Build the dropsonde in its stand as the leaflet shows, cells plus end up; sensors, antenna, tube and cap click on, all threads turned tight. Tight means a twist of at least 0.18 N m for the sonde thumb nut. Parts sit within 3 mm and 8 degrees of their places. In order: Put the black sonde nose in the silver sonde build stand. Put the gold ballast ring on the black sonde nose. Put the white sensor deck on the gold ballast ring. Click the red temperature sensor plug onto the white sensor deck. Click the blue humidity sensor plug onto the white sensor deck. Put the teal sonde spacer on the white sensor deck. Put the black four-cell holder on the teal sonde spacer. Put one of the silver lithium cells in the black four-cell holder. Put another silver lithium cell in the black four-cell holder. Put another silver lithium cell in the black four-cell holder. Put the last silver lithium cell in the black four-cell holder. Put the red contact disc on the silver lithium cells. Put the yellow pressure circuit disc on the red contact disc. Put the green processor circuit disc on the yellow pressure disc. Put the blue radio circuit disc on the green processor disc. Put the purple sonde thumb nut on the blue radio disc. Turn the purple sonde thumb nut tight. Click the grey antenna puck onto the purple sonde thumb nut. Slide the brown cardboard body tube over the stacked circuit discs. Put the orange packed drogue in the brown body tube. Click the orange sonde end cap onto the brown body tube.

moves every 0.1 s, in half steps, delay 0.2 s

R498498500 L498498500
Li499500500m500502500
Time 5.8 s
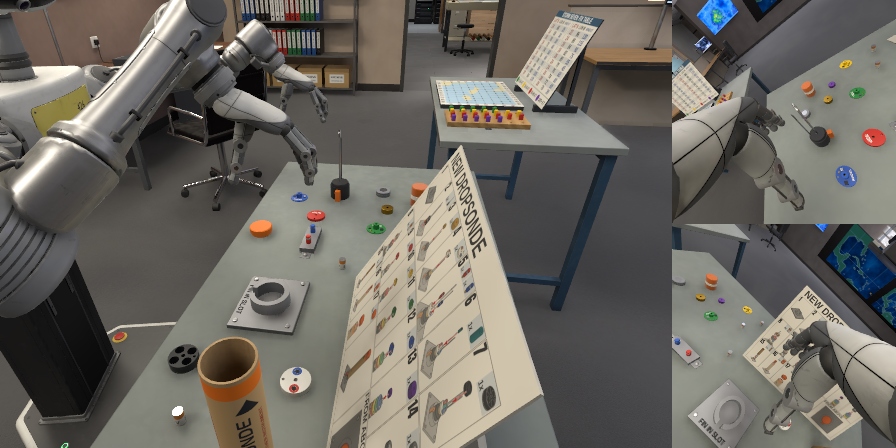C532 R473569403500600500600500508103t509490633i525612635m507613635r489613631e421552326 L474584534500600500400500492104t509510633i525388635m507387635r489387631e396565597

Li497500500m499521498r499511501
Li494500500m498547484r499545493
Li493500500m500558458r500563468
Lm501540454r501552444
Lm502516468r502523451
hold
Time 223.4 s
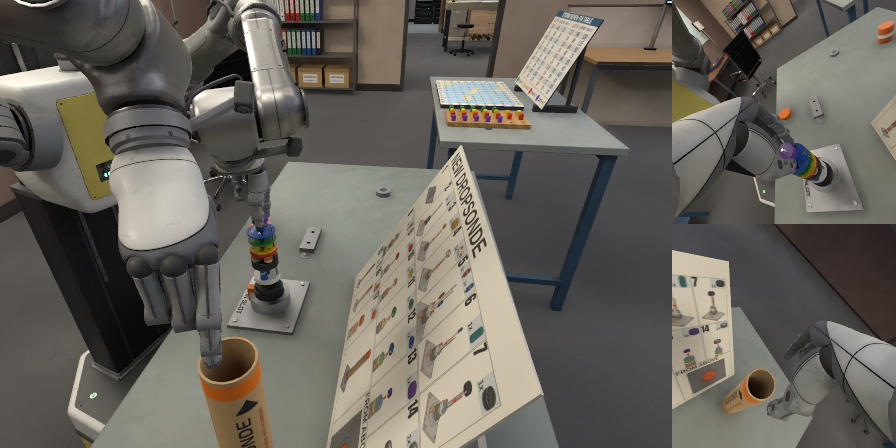C532 R472564316500600500533500406048t511507634i516595635m507547580r489543571e376499343 L466589404501600500512500401019t516468634i526433636m507432635r489456569e456513457

L499498504500614500500t502477492i498513496m500511496r500500497e484444528
L499498504500616500500t502474490i497514495m500512495r500499497
L497496505500616500500t502473490i497515495m500513495r500499497
L499496504500614500500t502473490m499513494r500499497
L499498504500614500500t502473490e532470571
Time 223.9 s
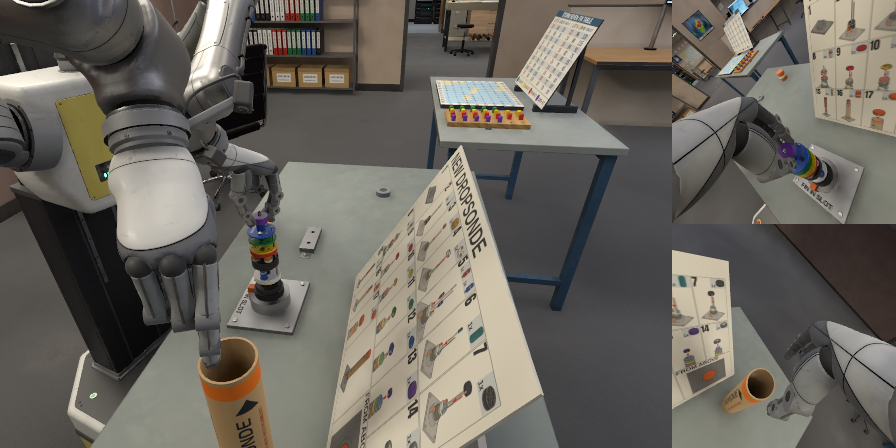C532 R472564316500600500533500406048t511507634i516595635m507547580r489543571e376499343 L466589404500600500425500434018t516467634i526434635m507432635r489456564e452500464

L499498504500616500500t502473489r500499498
L497498505500614500500t502473490
L499498504500614500500t502473490r500498499e566518598
L499498504500614500500t502473490
L499498504500604500500t502473489
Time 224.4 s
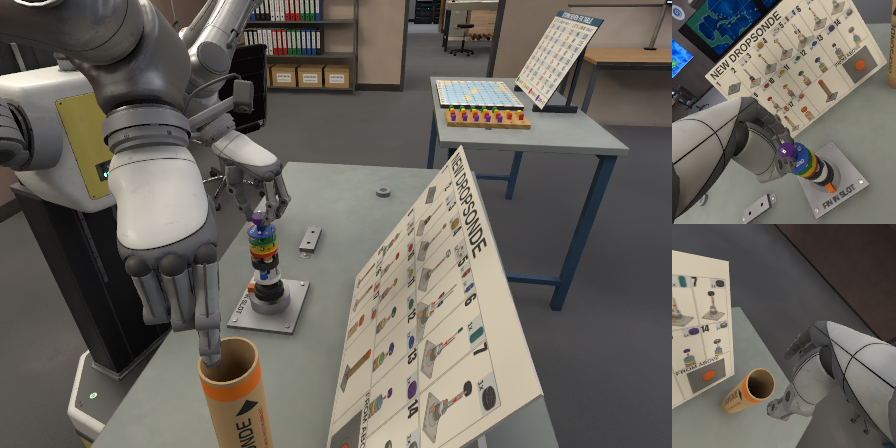C532 R472564316500600500533500406048t511507634i516595635m507547580r489543571e376499343 L466589404500600500406500534017t516467634i526434636m506433635r489455561e462493484

L501498504498596502500t502474491m500512495
L501498504498580502500t501487497i498507498m500506498
L503498503498556502500t500501500i500499500m500501500e546566541
L501498504498532502500m500499500
L498498502498514500500
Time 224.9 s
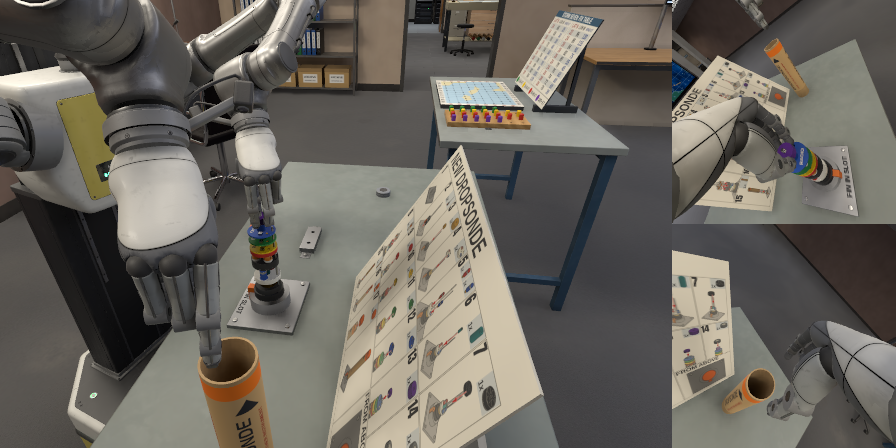C532 R472564316500600500533500406048t511507634i516595635m507547580r489543571e376499343 L466589404501600501471499596018t516467634i526434636m506433635r489453560e479507506

L498498502498504500500t500500499i500499500m500499500
Lt500501500i500499500m500499500
Lt499504500i500494500m500495500r500501501
Lt499506500i499490499m501492499r500502505
Lt499504500m501495500r500503507
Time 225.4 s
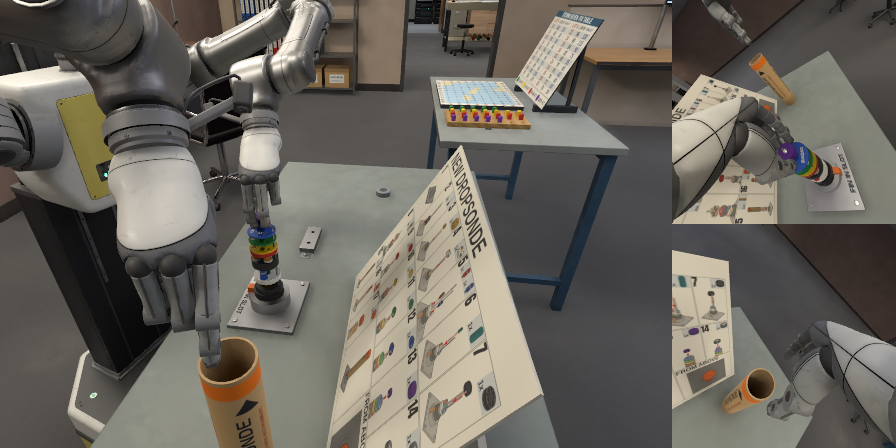C532 R472564316500600500533500406048t511507634i516595635m507547580r489543571e376499343 L466589404501600500485500599023t515470634i527431636m506430636r489453560e482512509

Li499497500r500502507
Li500501500r500501506
hold
L497500503500492500500i500501500
L497500503500460500500r500500501
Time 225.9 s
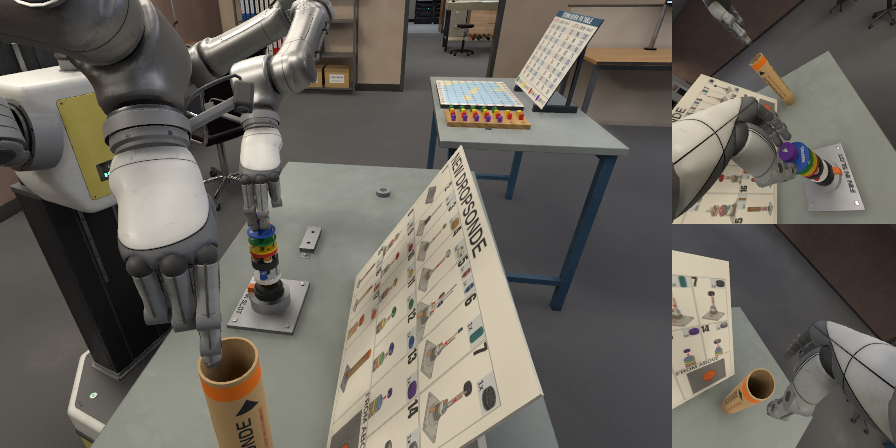C532 R472564316500600500533500406048t511507634i516595635m507547580r489543571e376499343 L466589404501600500485500599035t514475634i525423635m507424635r489456569e482512509

L497498503500426500500
L496494501500408498500
L498496500500398498500e425434410
L500496500500392498500
L500496502502390498500
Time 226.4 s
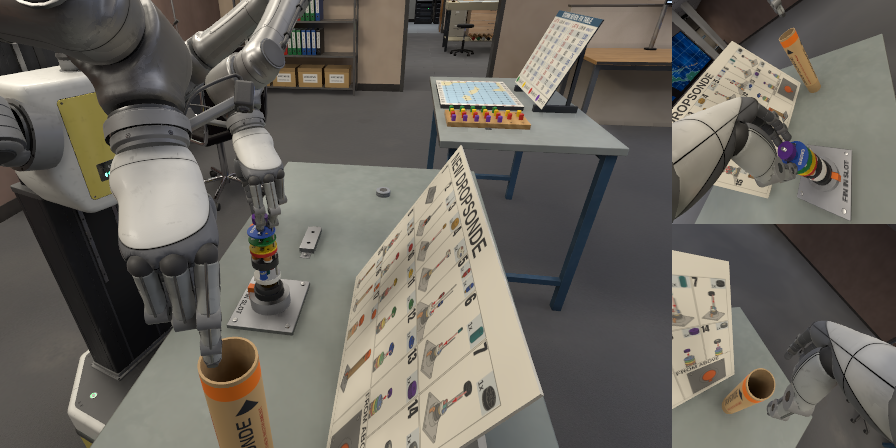C532 R472564316500600500533500406048t511507634i516595635m507547580r489543571e376499343 L466589404499600500442500582035t514475634i526424635m507424635r489456571e473498500

L498498502502392498500e438494401
L498498502502392498500
L498498502502392498500
L497498503500392498500
L497500503500392500500e479546431
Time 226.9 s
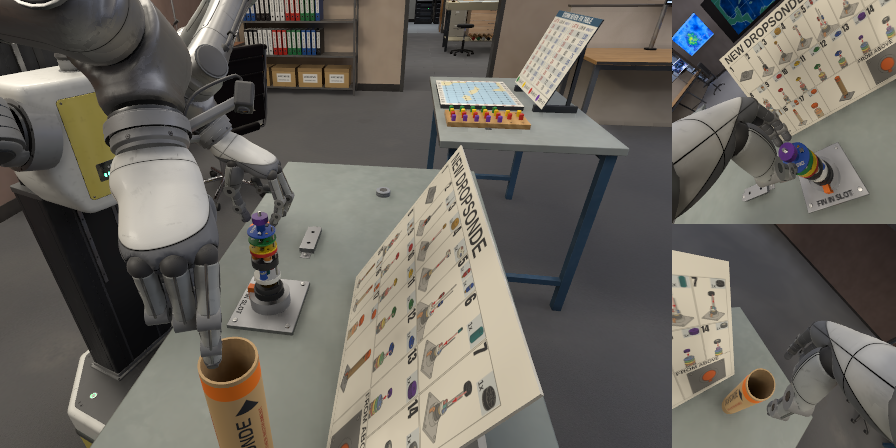C532 R472564316500600500533500406048t511507634i516595635m507547580r489543571e376499343 L466589404500600500400500494035t514475634i526424635m507424635r489456571e456492476

L498500500502394500500
L498498500500394500500
L498500502500392500500
L498500502500392500500
L498500502498394500500e528558486
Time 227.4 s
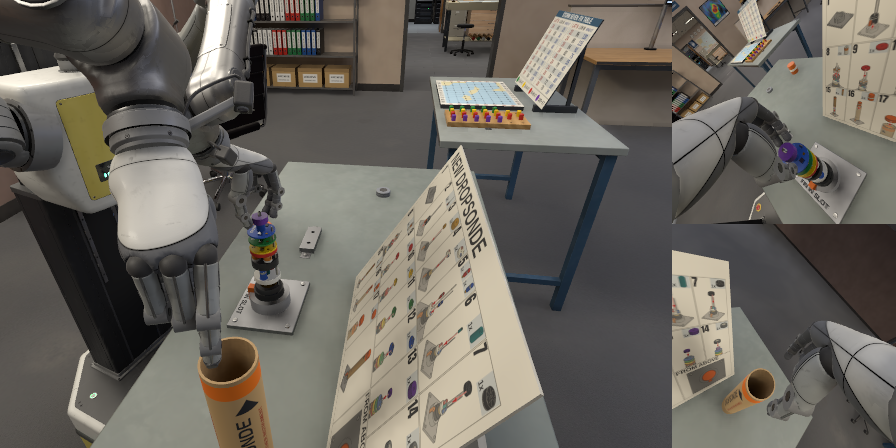C532 R472564316500600500533500406048t511507634i516595635m507547580r489543571e376499343 L466589404501600500451500413035t514475634i526424635m507424635r489456571e452504460

L498498502498394502500
L498498502498392502500
L501500504498392500500
L501500504498392500500e547510547
L499498504498392502500
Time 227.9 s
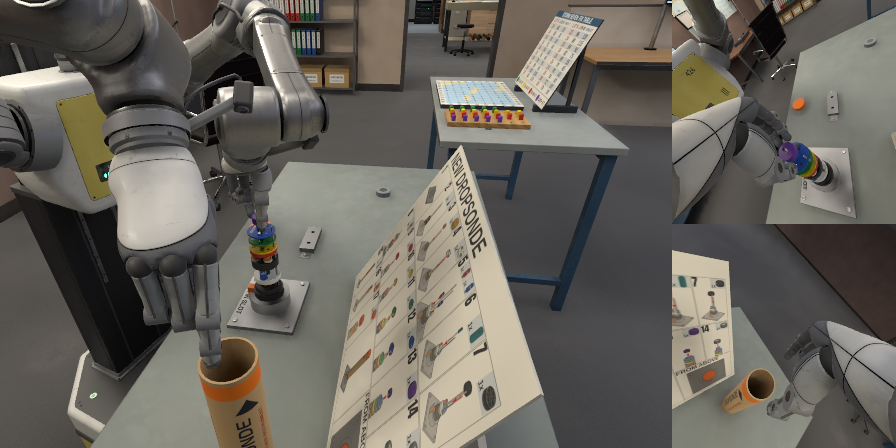C532 R472564316501600500533500406048t511507634i516595635m507547580r489543571e376499343 L466589404501600500548500412035t514475634i526424635m507424635r489456571e460516459

L499496504497392503500
L499498504496392501500e541472583
L501498504496392501500
L498496502496392501500
L499496504496392501500m500501500e508452584
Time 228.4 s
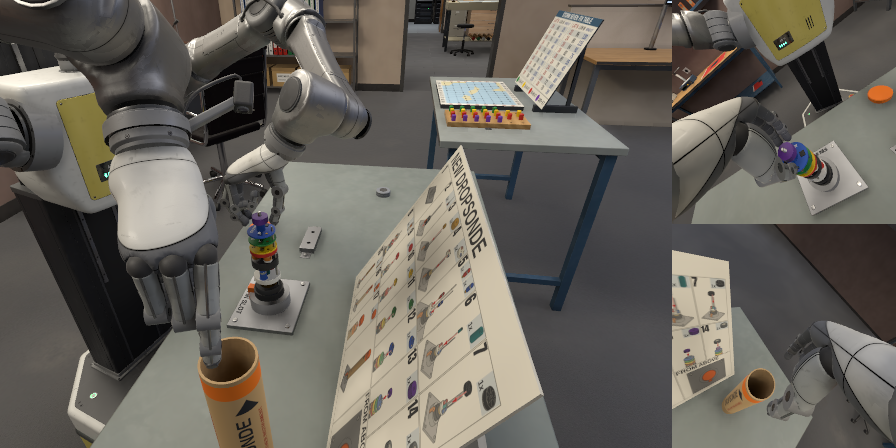C532 R472564316500600500533500406048t511507634i516595635m507547580r489543571e376499343 L466589404502600501600499494035t514475634i526424635m507424635r489456571e472512477

L499496504496392501500t500497500i500504500m500504500
L498496502496392501500t501496500m500505500
L499496504496424501500i500505500m500505500
L499496504498466498500t500497500i500505500m500505500
L500498502498492498500t500497501i500505500m500505500
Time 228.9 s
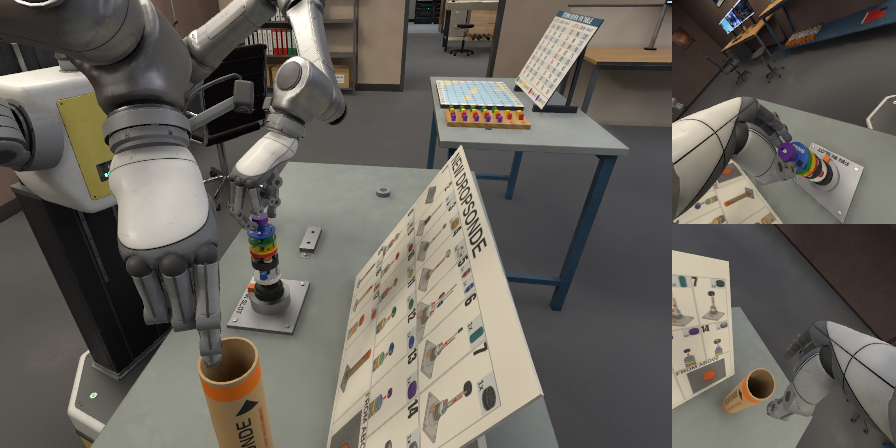C532 R472564316500600500533500406048t511507634i516595635m507547580r489543571e376499343 L466589404500600501558499581029t515472634i526427635m507428635r489456571e472498498

Lt500497500i500505500m500500499
Lt500499500i500501500m500502499
Lt501488496i499505498m500507497r500500499
Lt502479493i498510496m500511496r500500497
Lt502480494
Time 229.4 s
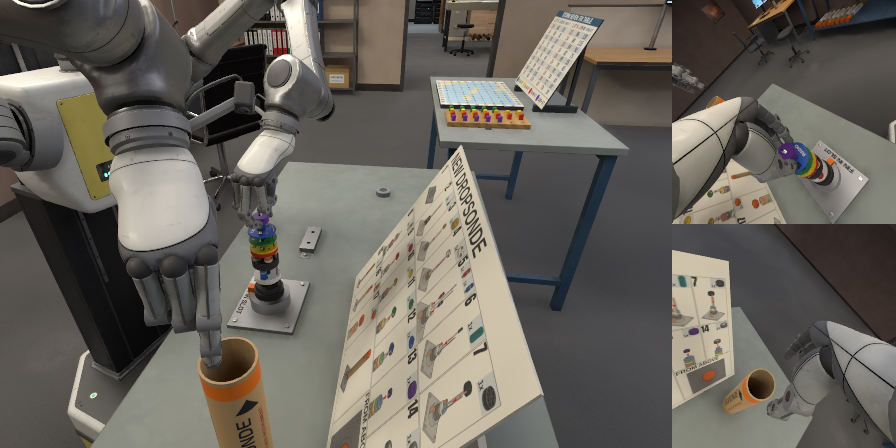C532 R472564316500600500533500406048t511507634i516595635m507547580r489543571e376499343 L466589404501600500546500589022t515470634i526432636m507431635r489456571e471496500

L498498502500502500500t502480494i498511497m500510496r500500497
L498498502500534500500t502480494m499511496r500500497
L498498502500580500500t502479493r500500497
L500498502502606500500t502476492i498513496m499512496r500500497
L502498500502612500500t502474490i498514495m500513494r500499497e505562411
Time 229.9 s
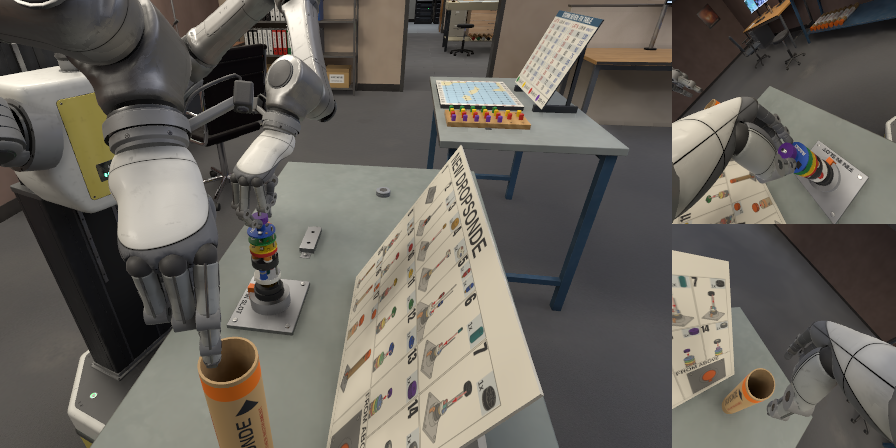C532 R472564316501600500533500406048t511507634i516595635m507547580r489543571e376499343 L466589404501600500555500584019t516468634i525432635m507433635r489456567e472498499

L498498500502614502500t502472490r500499497
L497498503502616502500t502473490i498514495r500499497
L497498503502614500500t502473490r500499498e467552397
L497498503502612498500t502475491i498513496m500512495
L497498503502594498500t501489497i499506498m500505498
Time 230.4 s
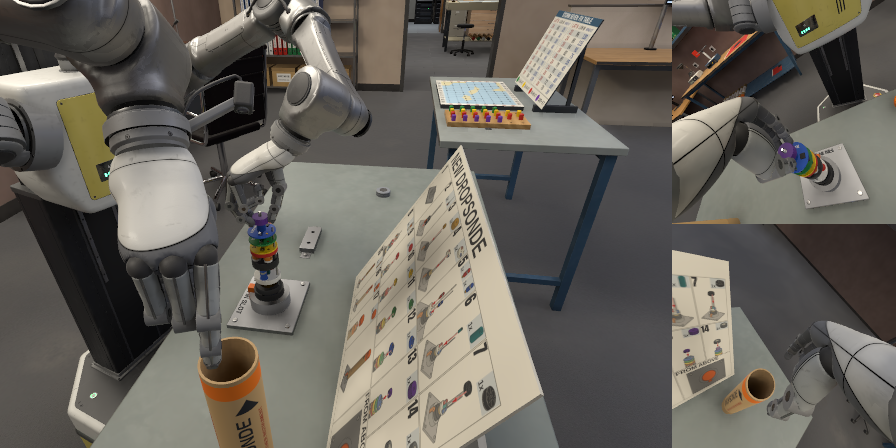C532 R472564316500600500533500406048t511507634i516595635m507547580r489543571e376499343 L466589404500600499600500495018t516468634i526433635m506434635r489455562e473513479

L497498503504568499500t500501500i499500500m499500500r500501501
L498498502504538499500i500499500m499500500
L498498502502514500500i500499500m500499500
Lt500500499i500499500
Lt500501500i500499500m501498500
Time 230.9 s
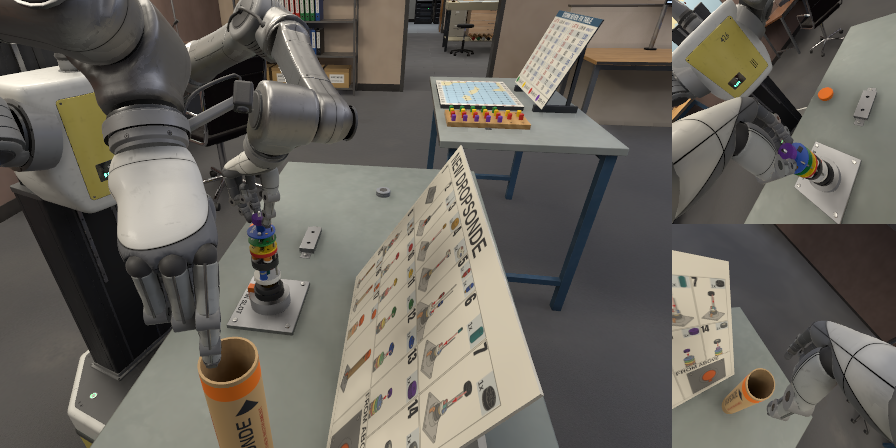C532 R472564316500600500533500406048t511507634i516595635m507547580r489543571e376499343 L466589404500600500571500430021t515470634i526431636m506433635r489455562e465518463

L498498502500500498500t499505500i499495500m500493500r500500502
Lt499506500i499493499m500490499r500501505
Lt499504501i500495500m500494500r500501506
Lt500501500r500501506
L499498504500482500500r500500504e505504503
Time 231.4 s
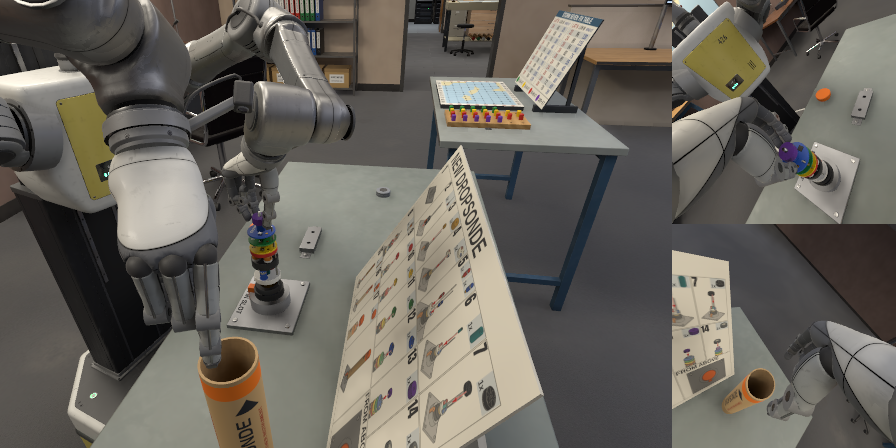C532 R472564316500600500533500406048t511507634i516595635m507547580r489543571e376499343 L466589404501600500570500429034t514475634i525425635m506424635r489456566e464518463

L499498504498442500500
L501498504498412500500r500500501
L501498506498400500500r500500501e539482567
L499498504498398500500
L497496505498400500500
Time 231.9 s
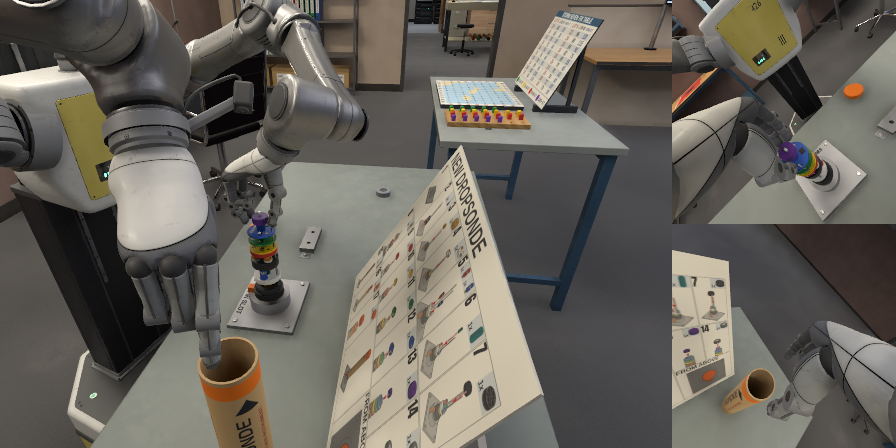C532 R472564316500600500533500406048t511507634i516595635m507547580r489543571e376499343 L466589404501600500595499468035t514475634i526424636m507424635r489457571e469517469

L497496505498400500500e518460582
L498496502496398501500
L498498502496398501500t500498500i500504500m500503500
L499496504496400501500t501496501i500506500m500505500
L499496504498420500500i500506500m500505500
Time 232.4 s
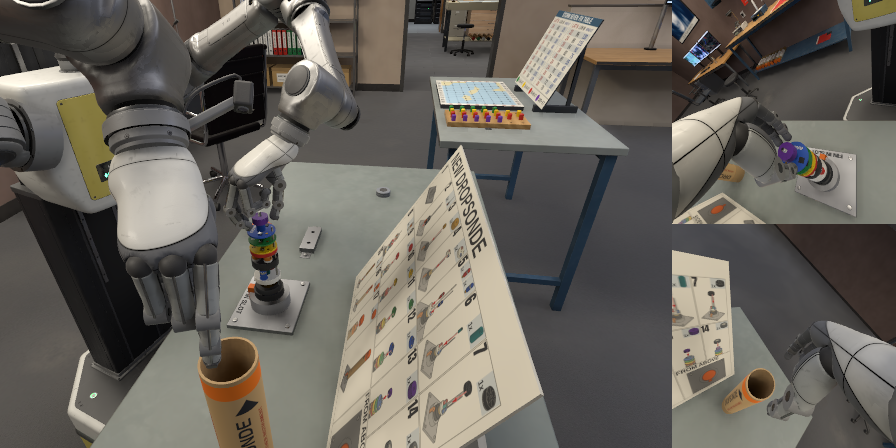C532 R472564316500600500533500406048t511507634i516595635m507547580r489543571e376499343 L466589404501600501581499559035t514475634i526424636m507424635r489457571e474505491

L497496505498458498500t501496500i500506500m500505500
L498498502498488498500t501495500i500506500m500505500
Lt501495500i500506500m500505500
Lt500500499i500501500m500505500
Lt501489497i499506498m500504498r500500499
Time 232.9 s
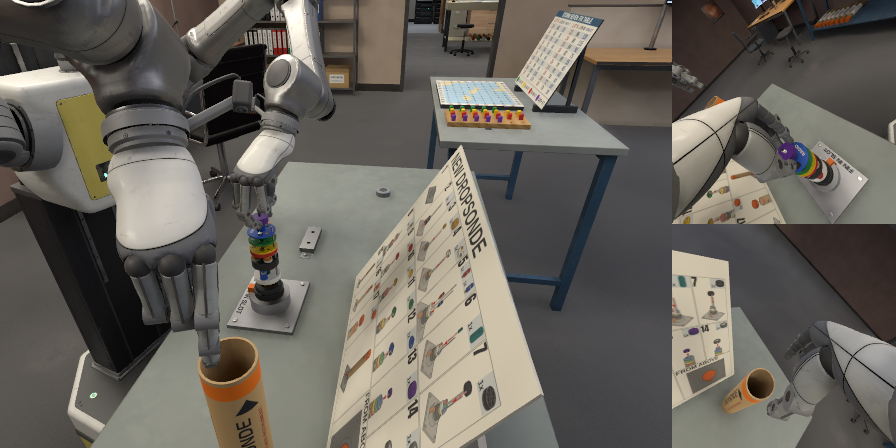C532 R472564316500600500533500406048t511507634i516595635m507547580r489543571e376499343 L466589404500600500546499589022t515470635i526432636m506431636r489457571e471496500

Lt502478493i498511496m500508496r500500497
Lt503472491i497514495m500510495
Lt503474491r500500497
Lt503474491m499511495r500500497
L498498502500518500500t502474491i498515495r500500497
L498498502500560500500t502475491r500500497e518538468
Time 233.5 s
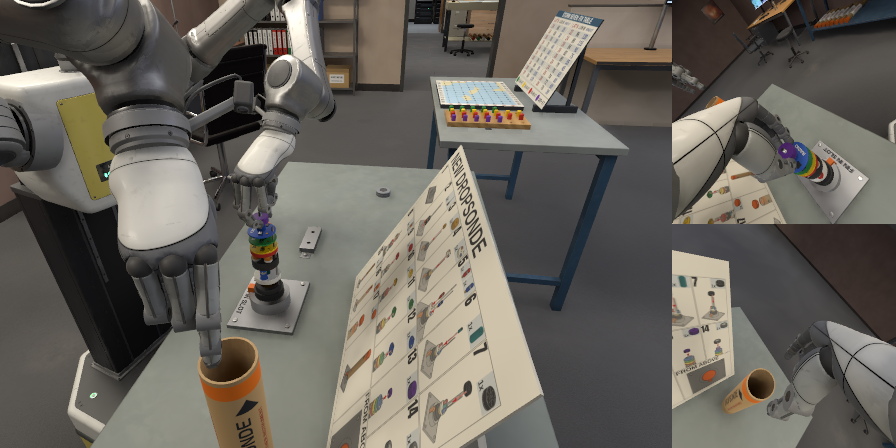C532 R472564316500600500533500406048t511507634i516595635m507547580r489543571e376499343 L466589404501600500546500589019t515468634i526433636m507433635r489457568e471496500

L498498500500598500500t502476492i498514495m500510496r500499497
L500500500500612500500t502476492i497514495r500499497
L498500502502614500500t503473490i496516494m500511495r500499497
L497498503502614500500t503470489i496517494m499513494r500499498e483558395
L496498501502614500500t503470489
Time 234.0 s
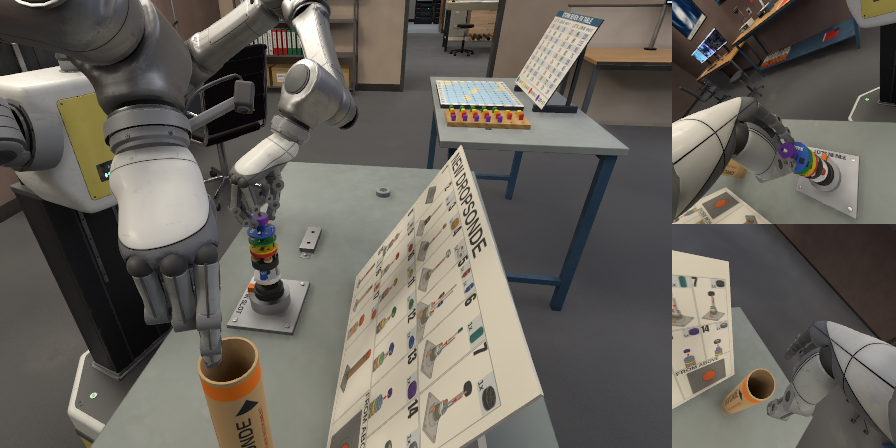C532 R472564316500600500533500406048t511507634i516595635m507547580r489543571e376499343 L466589404501600499589500546018t516468634i527433636m507433635r489456563e475506491

L498500502502616500500t503471489r500498499
L498498502504604499500t501482495i498511497m500507497r500499499e456536411
L496498501504578499500t500497499i500502499m500501499r500501500
L497498503502548500500t500501500i500500499m501500500
L499498504502522498500i500499500m500499500r500501501
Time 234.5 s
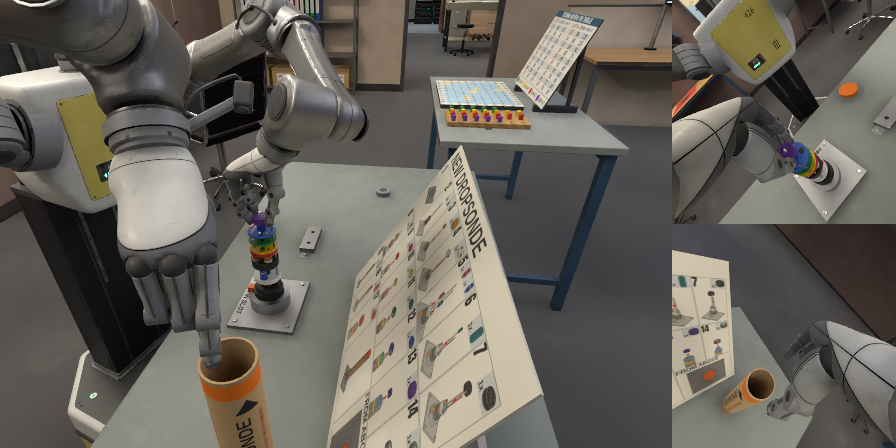C532 R472564316500600500533500406048t511507634i516595635m507547580r489543571e376499343 L466589404500600499584500446018t516468634i526433636m506434635r489454561e468518467

Lt500501500m500499500
L498498502i500499500
L498498502500500500500t499504500i500497500m500496500
Lt499506500i499491499m500493500r500501504
Lt499505500i499493499r500501506
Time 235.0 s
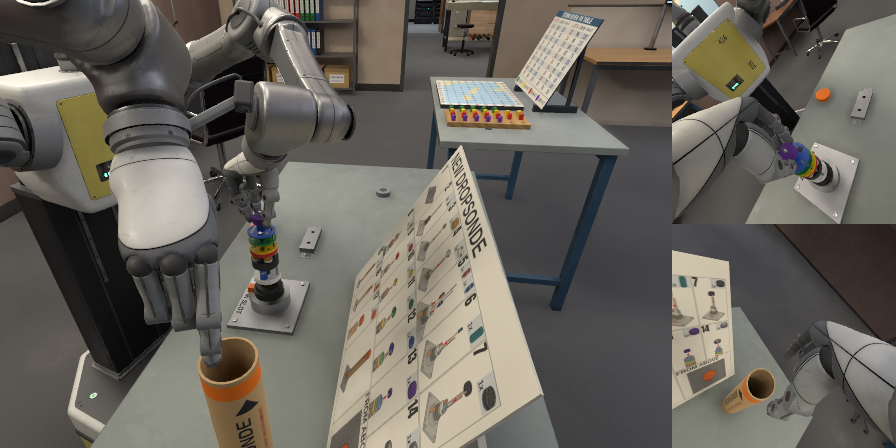C532 R472564316500600500533500406048t511507634i516595635m507547580r489543571e376499343 L466589404501600500570500429023t515470634i526431636m506431635r489455561e464518463

Lt500501500i500496500m501496500r500501506
Lr500500505
Li500501500r500500504
L498500502500490500500
L498500502498454500500
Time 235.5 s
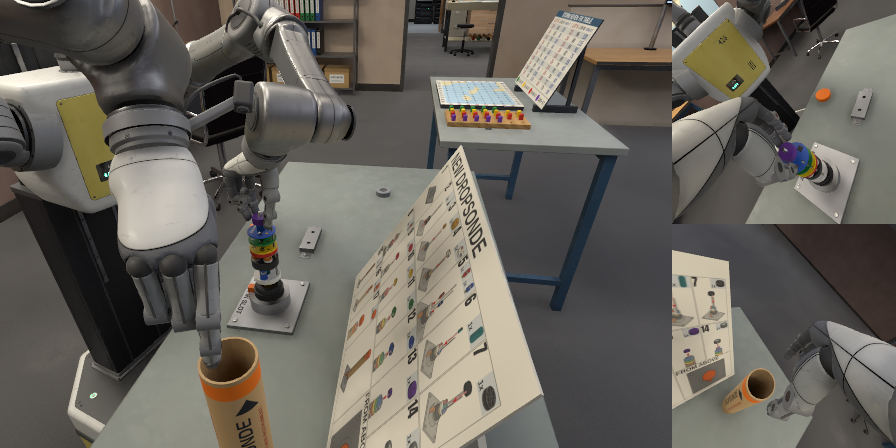C532 R472564316500600500533500406048t511507634i516595635m507547580r489543571e376499343 L466589404500600500570500429035t514475634i526423636m507424635r489456568e464518463

L499498504498420500500e535494548
L499498506498404500500
L499496506498400500500
L499496504498398500500e530466582
L498496502498398500500
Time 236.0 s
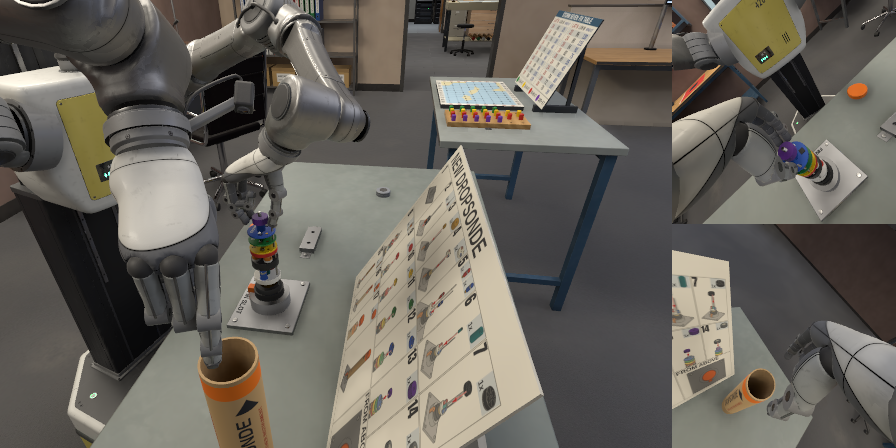C532 R472564316500600500533500406048t511507634i516595635m507547580r489543571e376499343 L466589404501600500596499472034t514474634i525424635m507424635r489456571e470516472

L497496505498400500500
L499496504496398501500t500498500i500502500m500502500
L499498504496398501500t501495500i500505500m500505500e489448564
L499496504498410500500t501495500
L497496505498446498500t501495500i500505500m500505500
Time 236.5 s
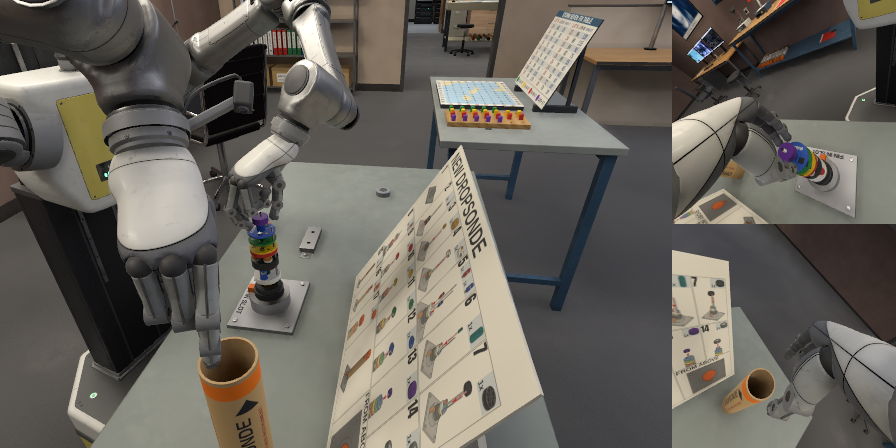C532 R472564316500600501533500406048t511507634i516595635m507547580r489543571e376499343 L466589404501600501579499561033t515474634i525424635m507424635r489456571e475504494

L498498502498480498500t501496500i500505500m500505500
Lt500499500i500505500m500505500
Lt500501500i500505500m499500500
Lt501491498i500503499m499503499
Lt502479493i499507497m499508496r500500497
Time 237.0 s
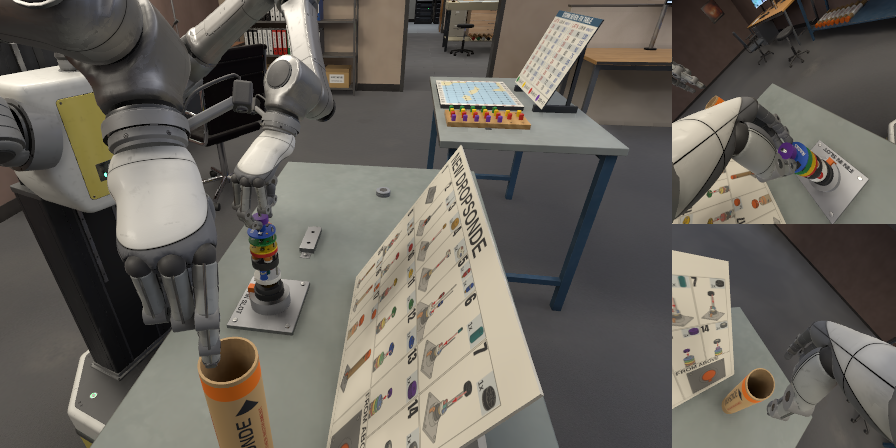C532 R472564316500600500533500406048t511507634i516595635m507547580r489543571e376499343 L466589404500600500546499589022t515470635i525432636m507431636r489456571e471496500

L497498503500512500500t502476493i498508497m500510496
L498498502500552500500t502479494i498509497r500500497
L500498502500592500500t502480494i498510497m500511496r500500497
L500498500500610500500t502478492i499511496m500512495r500500497
L498498500500616500500t502475491i498513496m499513495r500500497
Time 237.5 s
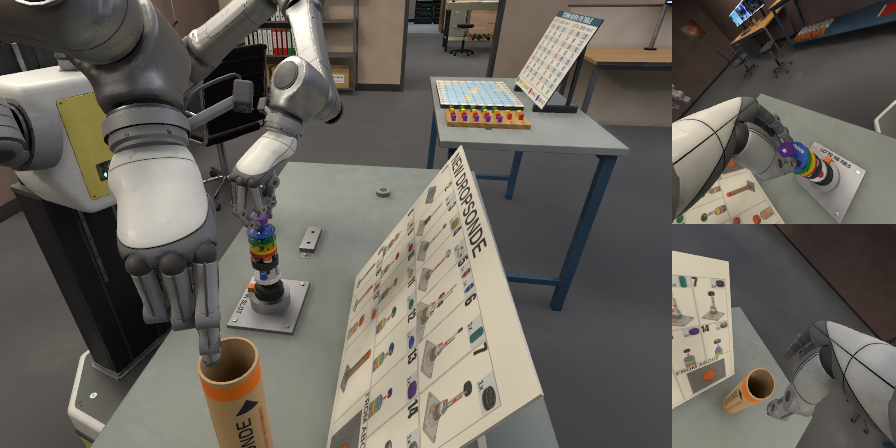C532 R472564316501600500533500406048t511507634i516595635m507547580r489543571e376499343 L466589404501600500567499574019t516467634i525432635m507431635r489456568e473499498

L496498501502616500500t502472489i498514495m499514493r500499497e485560395
L496498501502614500500t503472489m499515493r500499497
L496498501502616500500t502472489r500499497
L498498502504608499500t501480493i498510497m500510496r500500499
L497498503504584499500t500494498i499503499m500503499r500500501e458522429
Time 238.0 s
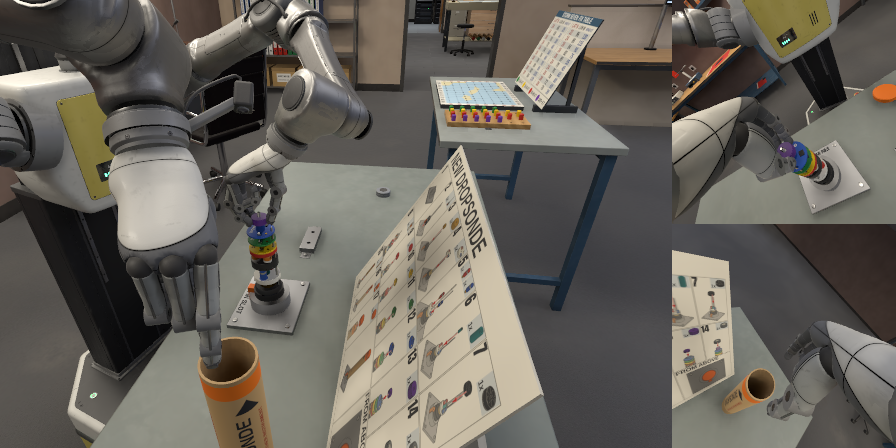C532 R472564316500600500533500406048t511507634i516595635m507547580r489543571e376499343 L466589404500600499597499477018t516466634i526433635m506432635r489455563e472514477

L497498503502556500500t500501500i500499500m500499500
L497498503502528498500
Li500499500m500499500
Lt500500499i500499500m500499500
L501498504500500500500t500503500i500497500m500497500
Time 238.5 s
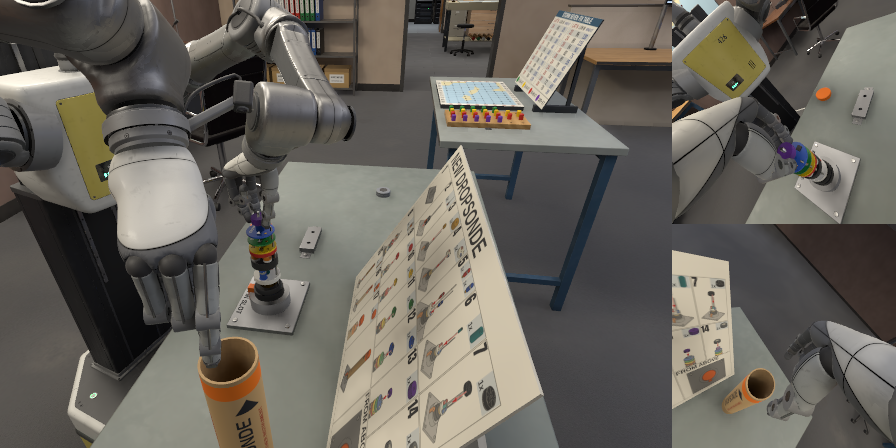C532 R472564316500600500533500406048t511507634i516595635m507547580r489543571e376499343 L466589404500600500570500429022t515469634i526431635m506430635r489455563e465518463

Lt499506500i500494500m500493500r500501503
L498498502t499506500m500495500r500501505
Lr500501506
L499498504500490500500t500501500m501500500r500500505
L499498504500454500500r500500503
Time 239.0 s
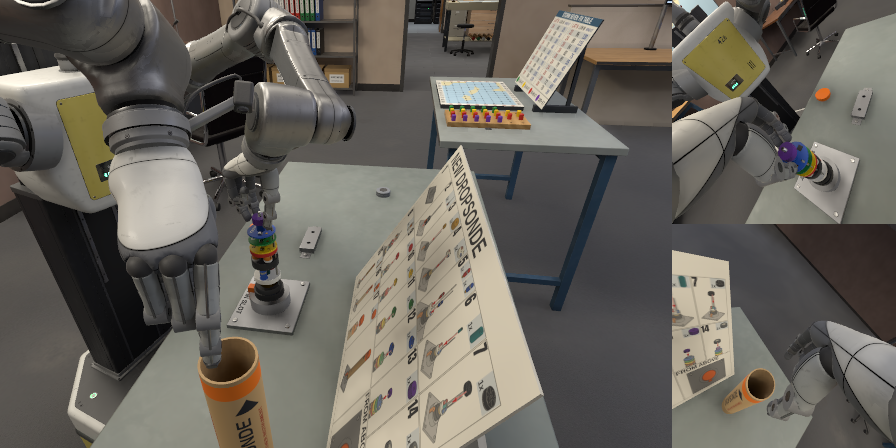C532 R472564316500600500533500406048t511507634i516595635m507547580r489543571e376499343 L466589404500600500570500429034t514475634i526425635m506424635r489456567e464518463

L499498504498418500500
L499498504498402500500r500500501e539484565
L499498506498400500500
L499496504498400500500
L498496502498398500500e522462583
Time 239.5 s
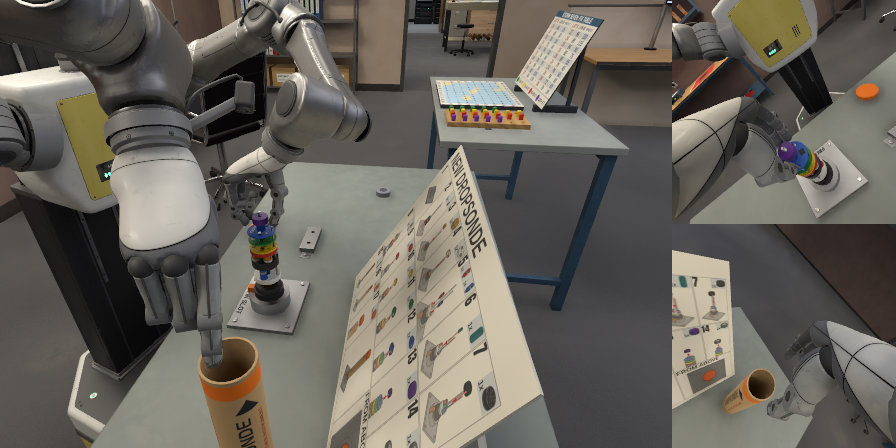C532 R472564316500600500533500406048t511507634i516595635m507547580r489543571e376499343 L466589404501600501598499481035t514475634i526424635m507424635r489456571e471516472

L498496502496398501500
L499496504496400501500t500499500i500502500m500502500
L499496504498400500500t501496500i500505500m500505500
L497498505498408500500i500505500m500505500
L497498505496444499500t501496500i500505500m500505500
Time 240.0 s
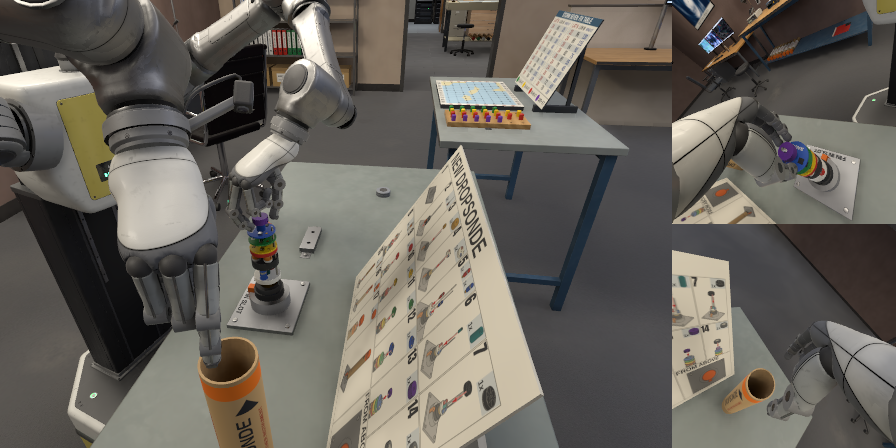C532 R472564316500600500533500406048t511507634i516595635m507547580r489543571e376499343 L466589404501600501573499568033t514474634i526425635m507425635r489456571e475504494

Lt500497501i500505500m500505500
L500498502t500497501i500505500m500506500
L500498502500500500500t501496500i500506500m500500499
Lt501492498i499503499m500503498
Lt502481494i498508497m499509496r500500497
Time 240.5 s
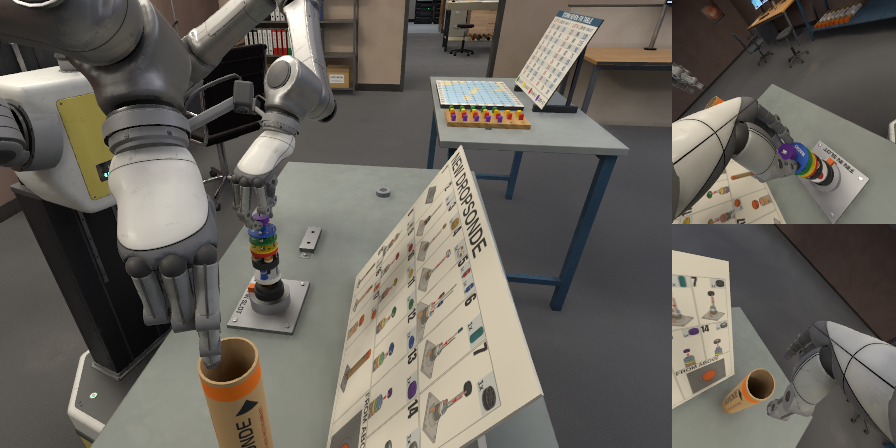C532 R472564316500600500533500406048t511507634i516595635m507547580r489543571e376499343 L466589404501600500546500589022t515470635i526433636m507432636r489456571e472497501

Lt503474491i498512495m499513495
Lt502480493i499510496m499511496r500500497
L498498502500530500500t501481493i498510496r500500497e509518484
L498498502500576500500t501480493i498510496r500500497
L500498500500604500500t502479493i498511497m500511496r500500497
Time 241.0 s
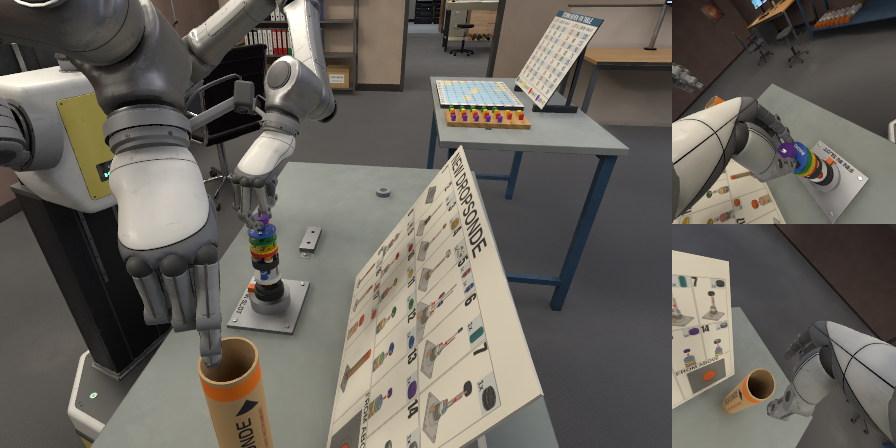C532 R472564316500600500533500406048t511507634i516595635m507547580r489543571e376499343 L466589404501600500549499587018t516467634i526433635m506432635r489456568e472497501

L500496500502612500500t502476491i498513496m500512495r500499497
L498498500502614500500t502473489i497514495m500513494r500499497
L497498503502616502500t502473490r500499497e479558394
L497498503502616500500t502473490r500499497
L496498501502614500500t502474491i498513495m500513495
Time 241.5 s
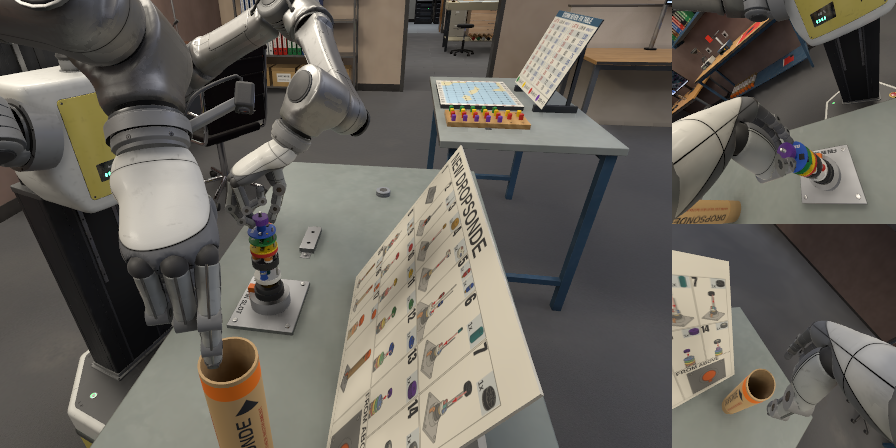C532 R472564316500600500533500406048t511507634i516595635m507547580r489543571e376499343 L466589404501600499600499509018t516467634i526434635m506432635r489455563e475511485

L497496503504596499500t501487496i499506498m500506498r499500500
L497496503503568497500t500500499i500499500m499500500r500501502
L498498502502540498500t500501500m500499500
hold
L499498504502504500500t500501500i500499500m500499500
